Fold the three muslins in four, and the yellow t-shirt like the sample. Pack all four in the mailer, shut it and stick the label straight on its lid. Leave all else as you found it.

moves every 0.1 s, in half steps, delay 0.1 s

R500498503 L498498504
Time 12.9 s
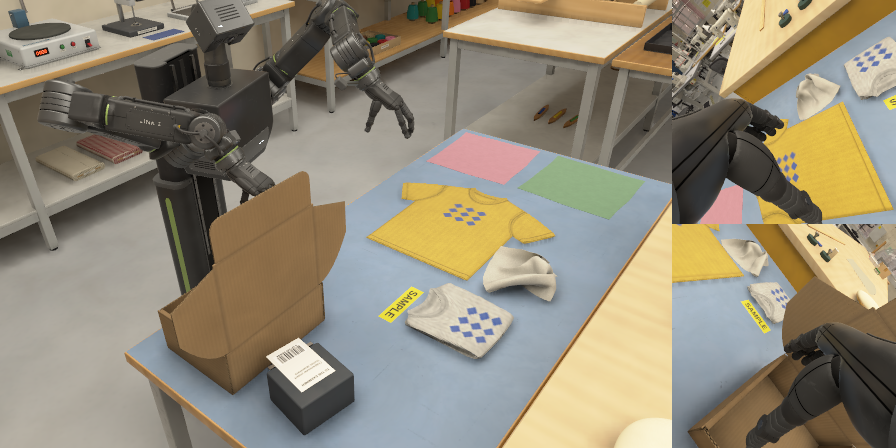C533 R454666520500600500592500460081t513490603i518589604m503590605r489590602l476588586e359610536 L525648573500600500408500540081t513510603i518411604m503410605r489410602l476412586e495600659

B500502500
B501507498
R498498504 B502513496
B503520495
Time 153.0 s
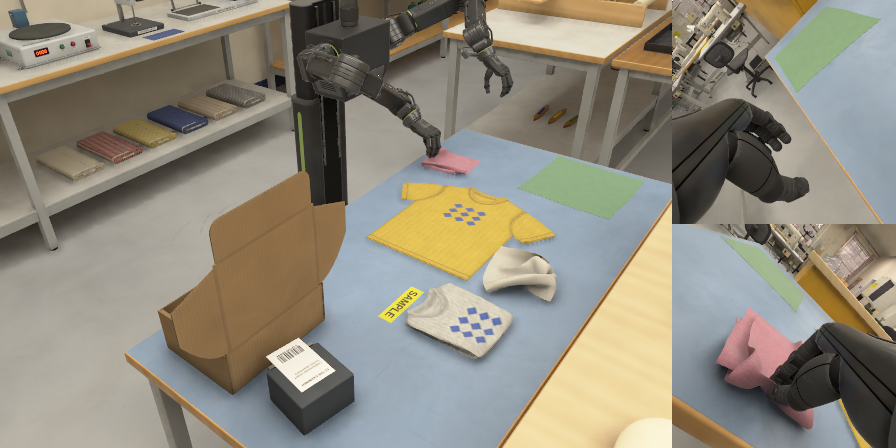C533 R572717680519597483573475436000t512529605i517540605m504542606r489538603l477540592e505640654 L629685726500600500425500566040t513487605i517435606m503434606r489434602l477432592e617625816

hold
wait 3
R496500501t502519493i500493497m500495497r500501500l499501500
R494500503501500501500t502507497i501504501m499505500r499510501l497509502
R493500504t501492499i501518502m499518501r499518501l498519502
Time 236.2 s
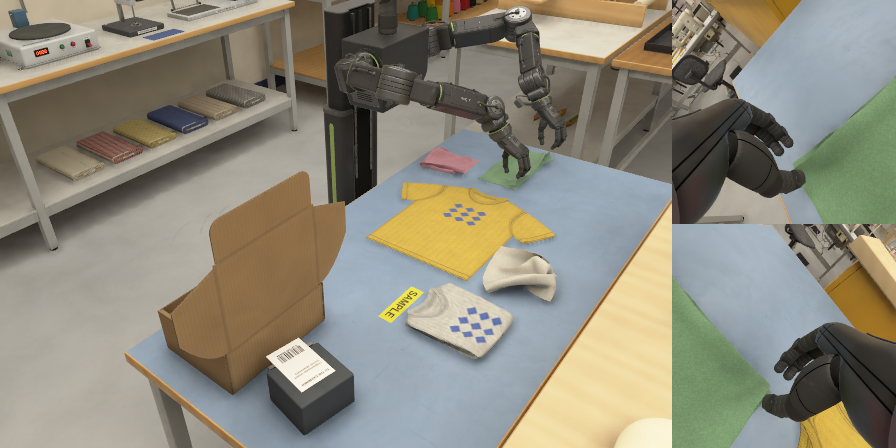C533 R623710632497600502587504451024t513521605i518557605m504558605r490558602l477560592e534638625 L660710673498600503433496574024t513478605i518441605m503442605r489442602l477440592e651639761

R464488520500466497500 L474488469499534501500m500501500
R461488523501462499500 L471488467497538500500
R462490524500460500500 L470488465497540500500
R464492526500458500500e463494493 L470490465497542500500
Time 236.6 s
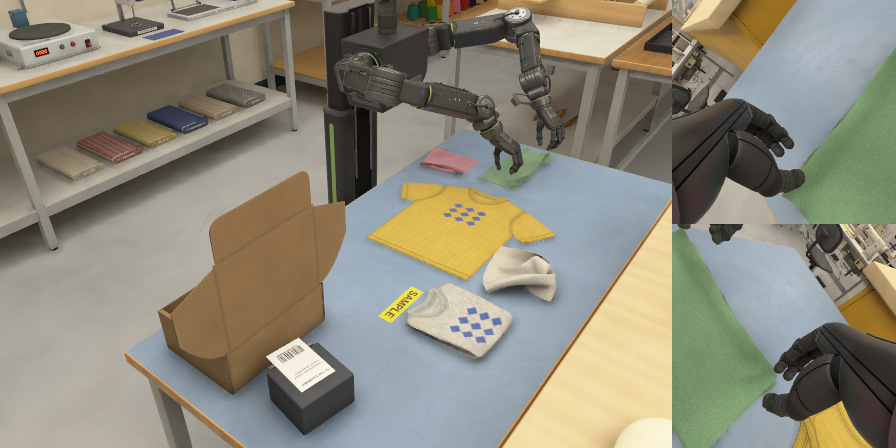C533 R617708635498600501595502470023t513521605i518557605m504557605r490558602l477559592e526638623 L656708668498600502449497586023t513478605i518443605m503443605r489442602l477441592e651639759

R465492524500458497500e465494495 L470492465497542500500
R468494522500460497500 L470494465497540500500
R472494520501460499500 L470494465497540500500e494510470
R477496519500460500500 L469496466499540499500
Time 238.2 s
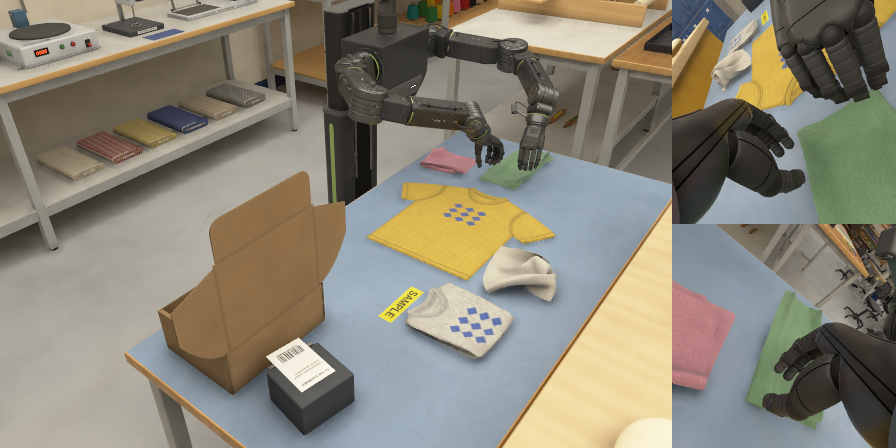C533 R604710646500600501578499562023t513521605i518557605m504557605r490558602l477559592e517648620 L631709638500600500548500588023t512479605i518443605m503443605r489442602l477441592e640657732

R505518511500476500500 L468518472499528499500e452518446
R504514510500482500500 L475514479497522500500
R501508507500488500500 L485508490
hold
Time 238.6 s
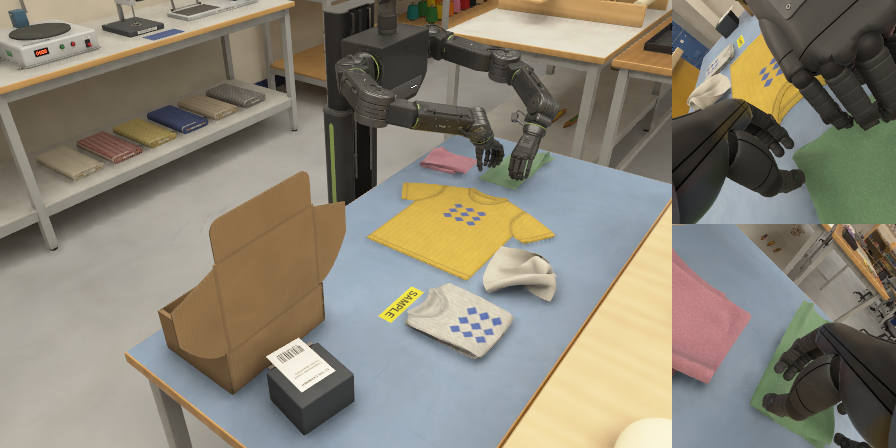C533 R605713648500600501567499574023t513521605i518557605m504557605r490558602l477559592e520651620 L625713632500600500564500577023t513479605i518443605m503443605r489442602l477441592e632661722

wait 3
R500500503
L501498504
R503500503
R503500503
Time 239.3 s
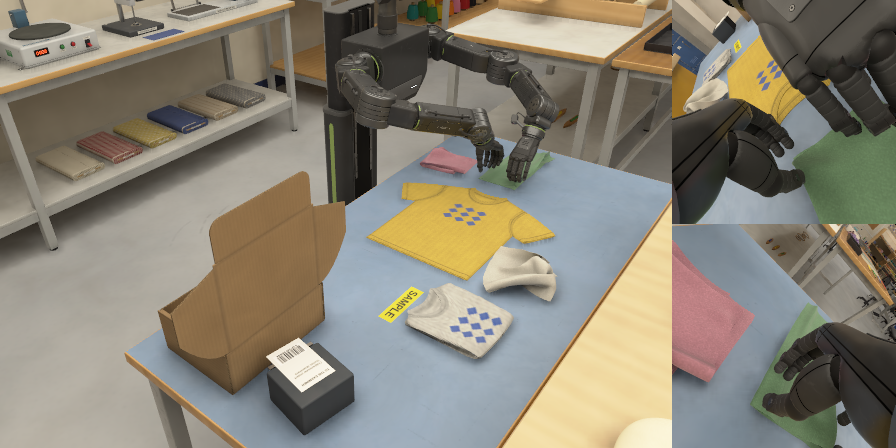C533 R605714648500600501565499576023t513521605i518557605m504557605r490558602l477559592e521651620 L624714632499600499565501576023t513479605i518443605m503443605r489442602l477441592e631662721

hold
hold
hold
R500502503 L500502506
R501506501 L500506506
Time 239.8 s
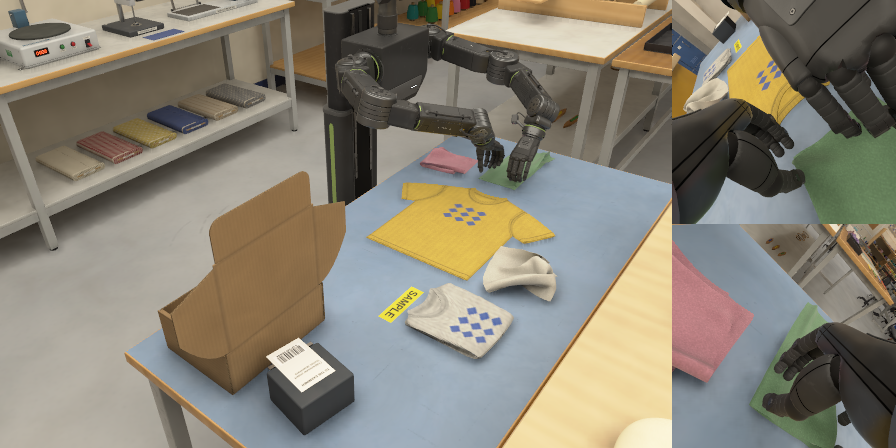C533 R606714648500600501566499576023t513521605i518557605m504557605r490558602l477559592e521651620 L625714632499600499565501576023t513479605i518443605m503443605r489442602l477441592e631662721

R503510500 L500512506500502500500
R503512500 L498514507
R504514502 L498514507
R503514503 L500514508
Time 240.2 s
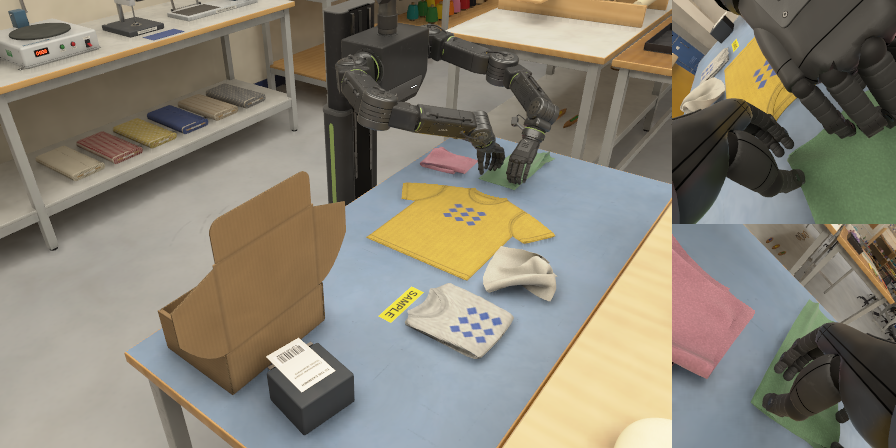C533 R606716648500600501566499575023t513521605i518557605m504557605r490558602l477559592e522652620 L625716632499600499566501575023t513479605i518443605m503443605r489442602l477441592e631663721

R503512503 L500512508
R501510501 L498510507
R501506501 L497506506
hold
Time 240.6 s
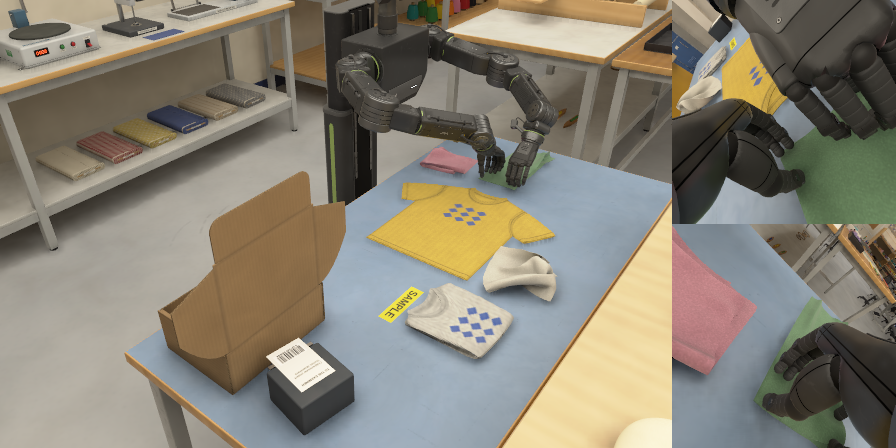C533 R607718648500600501566499576023t513521605i518557605m504557605r490558602l477559592e523654620 L625718633499600499566501575023t512479605i518443605m503443605r489442602l477441592e631665722

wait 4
R500496503
hold
hold
hold
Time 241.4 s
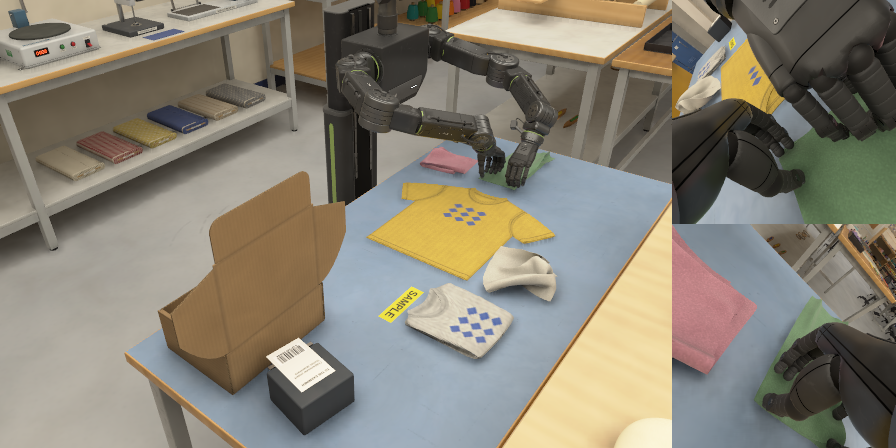C533 R607718648500600501566499576023t513521605i518557605m504557605r490558602l477559592e523654621 L625719633499600500566501575023t512479605i518443605m503443605r489442602l477441592e631665722

hold
R499502501 L500502503
R499506501 L500504503
R500508503 L498508504
R500510503 L498508504
R500510503 L500508503
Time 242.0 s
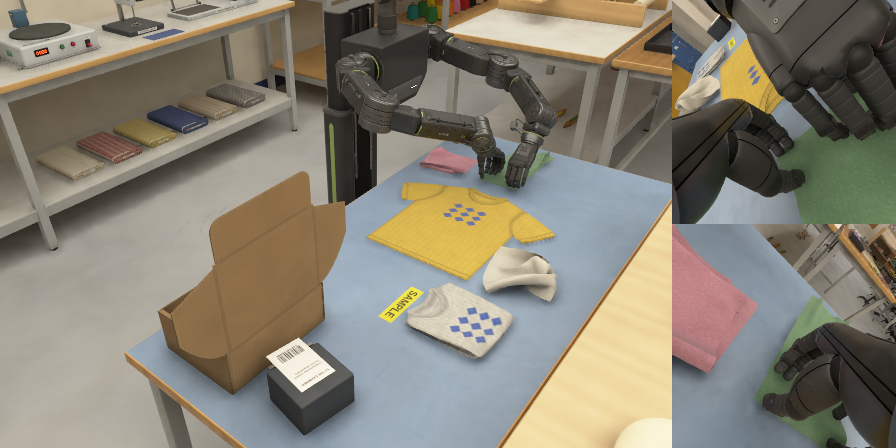C533 R607719648500600501566499576023t513521605i518557605m504557605r490558602l477559592e523655621 L625720633499600499566501575023t512479605i518443605m503443605r489442602l477441592e631665722

R500510503 L500510503
L500508503t501500500
hold
R499508501
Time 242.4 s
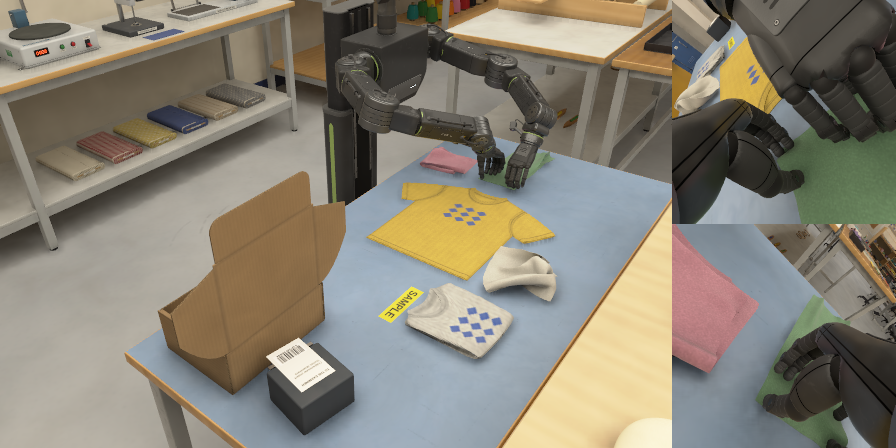C533 R607720648501600500566499575024t512521605i518557605m504557605r490558602l477559592e523655621 L624720633500600499566501575023t512479604i518443605m503443605r489442602l477441592e630666721

hold
Rt500501500m499500500 L500508503500500500500t502500500
hold
Rt501502500
hold
L500508503
Rt501504500i500497500m500497500r500497500l500497500 Lt502499500i500502500m500502500r500502500l500503500
R500506503500500500500t500506500i500495500m500495500r500495500l500495500 L501508504t501496500i500504500m500504500r500504500l500505500
R501506504i500495500m501495500r500495500l500495500 Li500504500m500504500r500504500l500505500
